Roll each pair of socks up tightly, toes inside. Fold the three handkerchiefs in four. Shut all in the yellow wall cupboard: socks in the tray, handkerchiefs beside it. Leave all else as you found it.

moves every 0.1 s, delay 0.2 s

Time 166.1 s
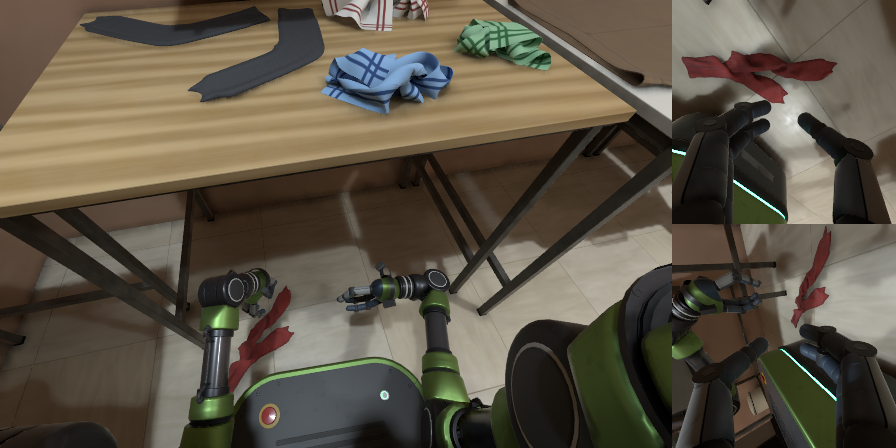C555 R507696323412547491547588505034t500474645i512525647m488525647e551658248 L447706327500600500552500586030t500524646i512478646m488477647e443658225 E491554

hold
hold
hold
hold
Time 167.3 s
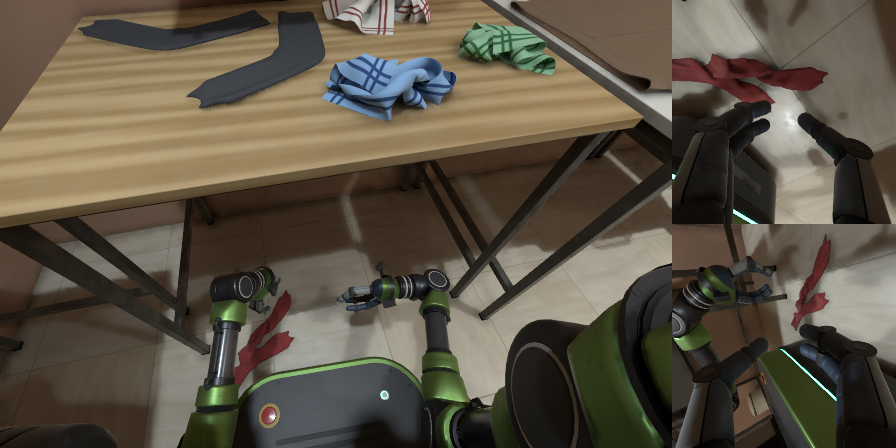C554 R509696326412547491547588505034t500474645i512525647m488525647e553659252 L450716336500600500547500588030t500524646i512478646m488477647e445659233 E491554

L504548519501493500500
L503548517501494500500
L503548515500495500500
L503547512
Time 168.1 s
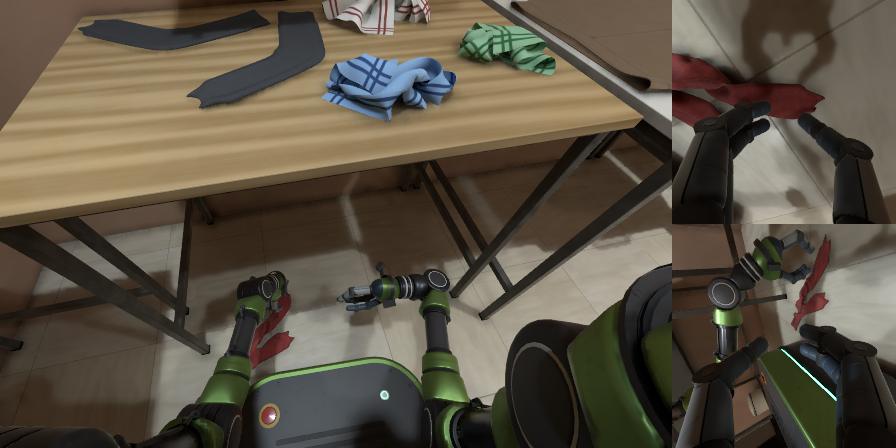C554 R509696326412547491547588505034t500474645i512525647m488525647e553659252 L452748347500600499536501593030t500524646i512478646m488477647e445658250 E491554

hold
hold
hold
hold
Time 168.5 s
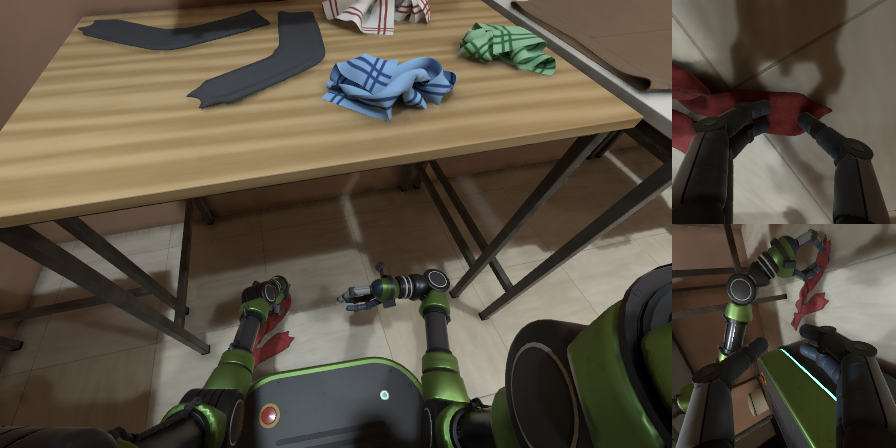C554 R509696326412547491547588505034t500474645i512525647m488525647e553659252 L452756348500600500536500593030t500524646i512478646m488477647e445657256 E491554

hold
hold
hold
L501500501
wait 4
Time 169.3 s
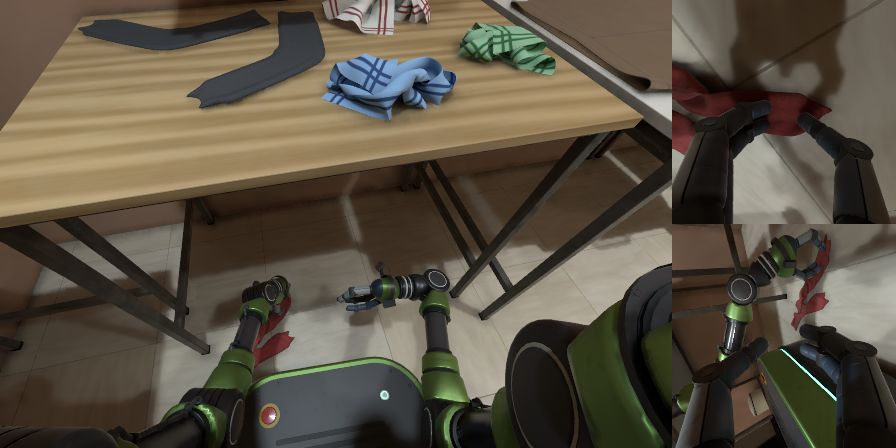C554 R509696326412547491547588505034t500474645i512525647m488525647e553659252 L452756348500600500536500593030t500524646i512478646m488477647e445657257 E491554

L500501500
L500502500
L500503500
L500504500
L500504499
L500504499
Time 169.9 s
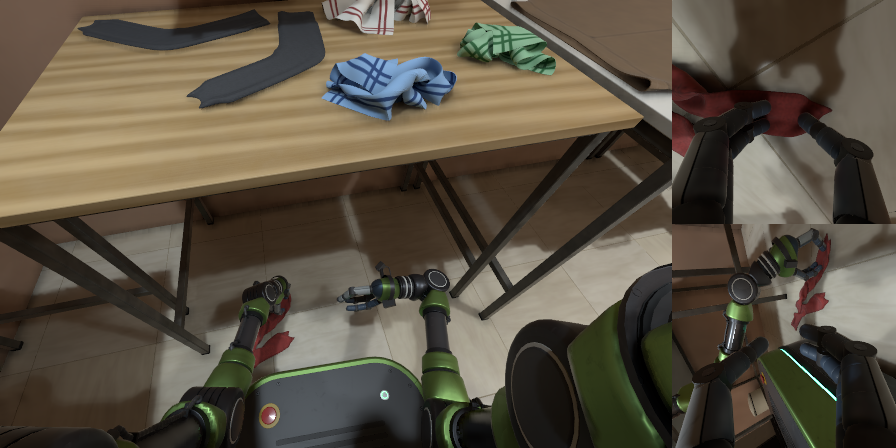C554 R509696326412547491547588505034t500474645i512525647m488525647e553659252 L452757348500600500536500593030t500524646i512478646m488477647e445657257 E491554

L499504499
hold
L499503499m500501500
L500502499
Li500500501
Lt500501500
hold
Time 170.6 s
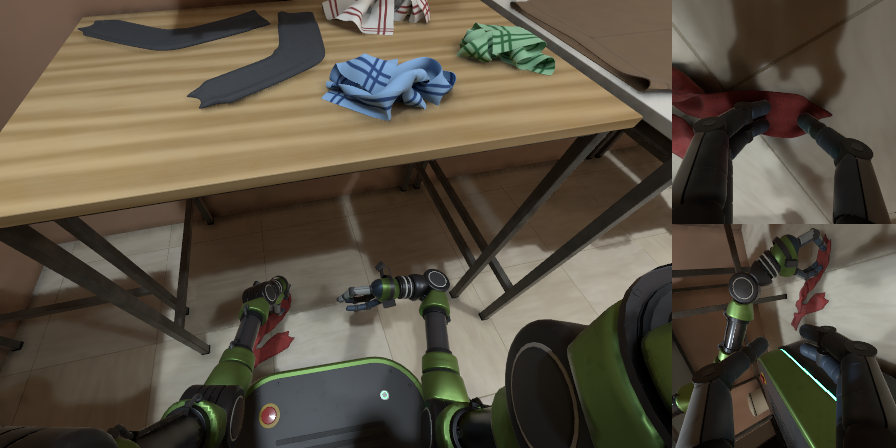C554 R509696326412547491547588505034t500474645i512525647m488525647e553659252 L452757348500600500536500593029t500523645i512477646m488477647e445657258 E491554

hold
Li500501500
Lt500496499i500504499m500504499
Lt500491497i500508498m500508498
Lt500487496i500511497m500510497
Lt500488496i500511497m500510497
Lt500490497i500509498m500509498
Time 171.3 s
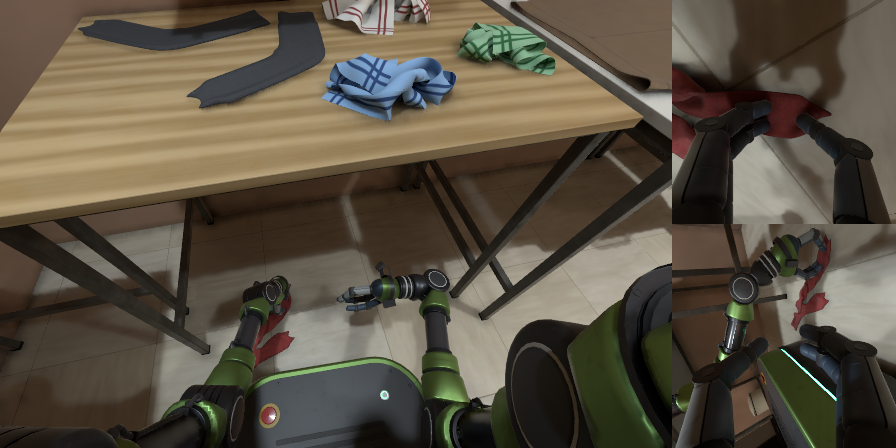C554 R509696326412547491547588505034t500474645i512525647m488525647e553659252 L452758348500600500535500593024t500521644i512480646m488479646e445657258 E491554

L500501500t500496499i500505499m500505499
L500501500t500501502i500501501m500501501
L500502500t500503503i500499502m500498502
L500503500t500504503i500498502
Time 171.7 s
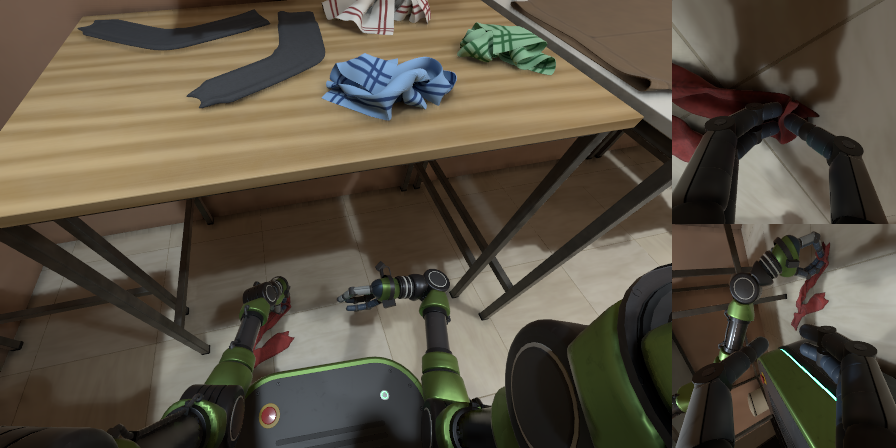C554 R509696326412547491547588505034t500474645i512525647m488525647e553659252 L452758348500600500536500593001t500508641i512490643m488489643e445657258 E491554

Lm500498502
L500503499t500504502
Li500498502m500498502
L500502499t500505502i500497502m500497502
Lt500507502i500495502m500495502
Lt500508502i500493502m500494502
L499502498t500507502
L499502498t500507502i500492502m500493502
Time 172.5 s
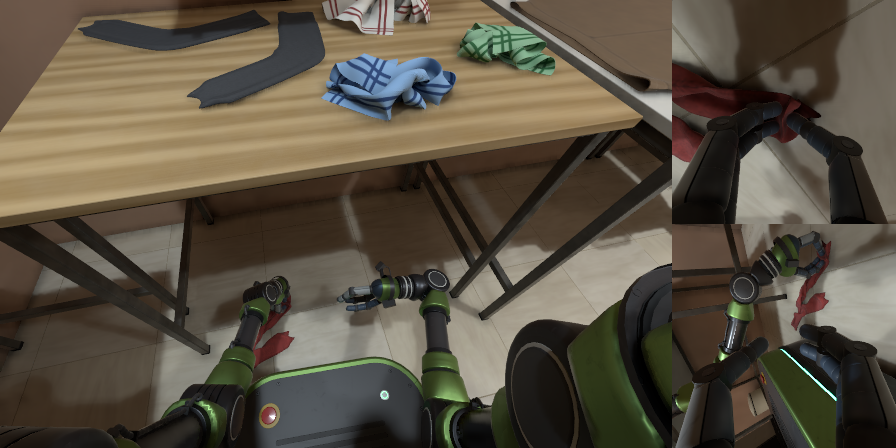C554 R509696326412547491547588505034t500474645i512525647m488525647e553659252 L452758349500600500535500594006t500512644i512489645m488488645e445657258 E491554

Lt500504501i500497501m500497501
hold
Lt500498500i500502500m500501500
Lt500494498i500505499m500504499
L500503498t500489496i500508497m500508497
Lt500488495i500510497m500509497
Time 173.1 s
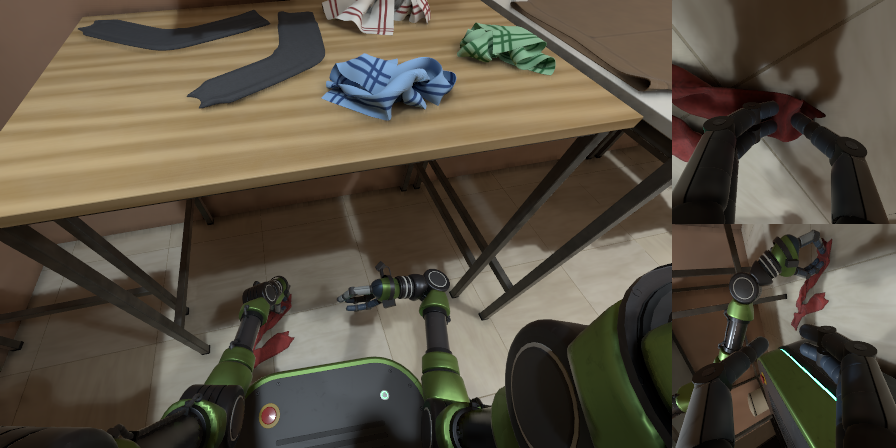C554 R509696326412547491547588505034t500474645i512525647m488525647e553659252 L452758348500600500536500593013t500516644i512486646m488486645e445657258 E491554

Lt500490496i500508497m500508497
Lm500506499
Li500506498
L500502500t500494498m500506499
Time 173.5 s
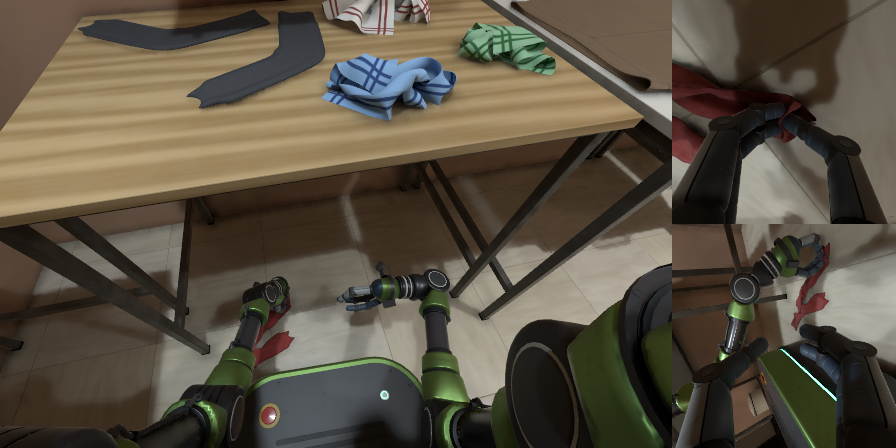C554 R509696326412547491547588505034t500474645i512525647m488525647e553659252 L452758348500600500536500593000t500506641i512493644m488493644e445657258 E491554

Lm500506498
hold
Li500507498
hold
Lt500493497
hold
L501502500
hold
Lm500507498
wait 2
L500491499
L500482498
L499472497i500508498
L498467497500501499500
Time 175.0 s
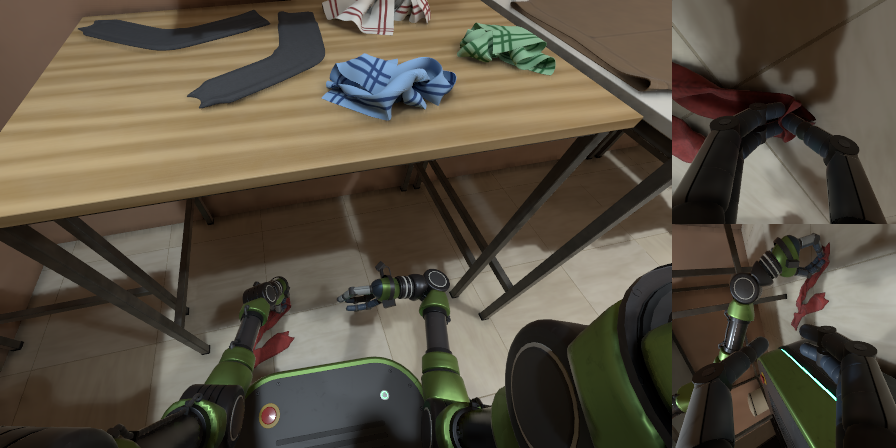C554 R509696326412547491547588505034t500474645i512525647m488525647e553659252 L452758348500600500536500593000t500506642i512493644m488493644e445657258 E491554

L496464495500503500500t500492496i500508497m500507497
L495463494500505500500
L493462491500506500500
L492461490500507500500
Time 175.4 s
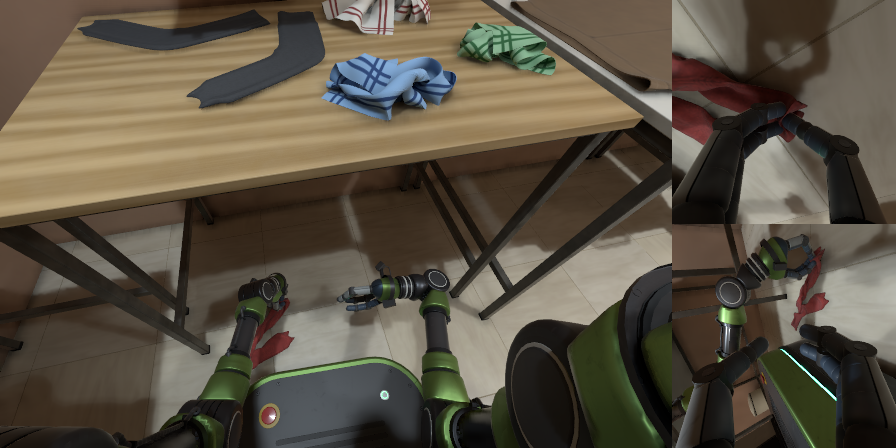C554 R509696326412547491547588505034t500474645i512525647m488525647e553659252 L452748347500600500537500593000t500507642i512494645m488494644e445658251 E491554

L490460488500507500500
L489459487500507500500
L488458487500507500500
L488458487500507500500
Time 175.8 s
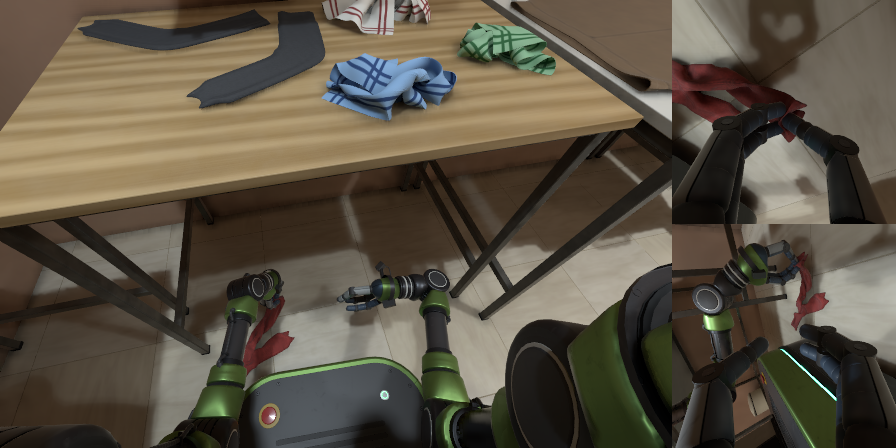C554 R509696326412547491547588505034t500474645i512525647m488525647e553659252 L449735344500600500543500590000t500507642i512494645m488494644e445659244 E491554

L489458488499508500500
L490458489499509500500
L491458490499510500500
L492459490500510500500
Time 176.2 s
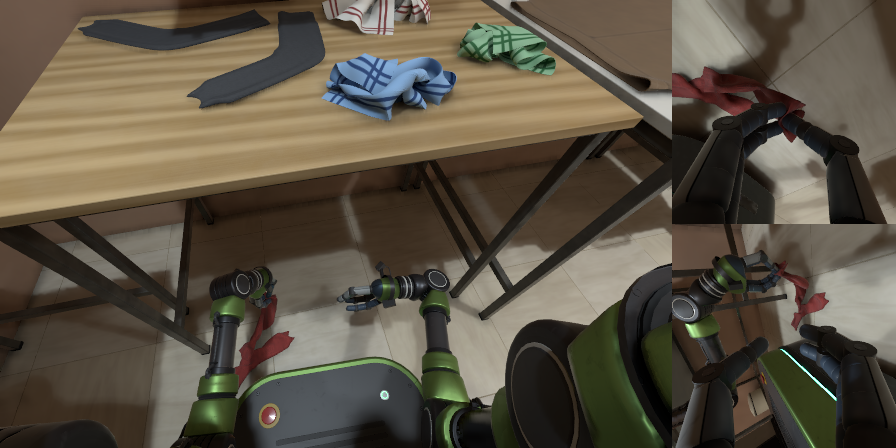C554 R509696326412547491547588505034t500474645i512525647m488525647e553659252 L445722339500600501551499586000t500507642i512494645m488494644e445659238 E491554

L492460491500510500500
L492461492500510500500
L493463492499510500500
L494465493499510500500
